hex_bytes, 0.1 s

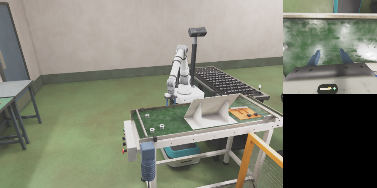R 254 836 1602, 1 100 -1, 96 -1 29, 66. Base. Camera 932, -1 41 91, 100 3 0

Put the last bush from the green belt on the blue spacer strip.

8106D881F80080080064A800800800
